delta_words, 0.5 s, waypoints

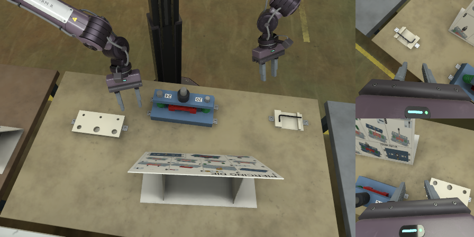R -170 726 435, 12 87 -48, -97 0 -24, 51. L 353 748 583, 22 86 -46, -90 0 -43, 40. Base. Camera 902, 0 89 47, 100 1 0

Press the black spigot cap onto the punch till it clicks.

R left 14 down 23 near 15 cw 6 L near 1 B500500500
